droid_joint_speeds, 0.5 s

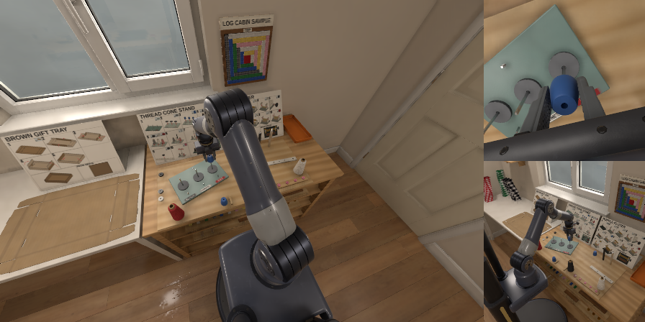R joints -13 53 70 0 56 13, 586 123 875, 1 0 -100, 0 -100 0, 34. Torso joints 513. Base. Camera 14 131 1533, 60 -19 -78, -31 -95 0

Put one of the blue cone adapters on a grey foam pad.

[0.00, 0.03, -0.01, 0.00, -0.02, 0.00, 0.76, 0.000, 0.000, 0.000, 0.000]
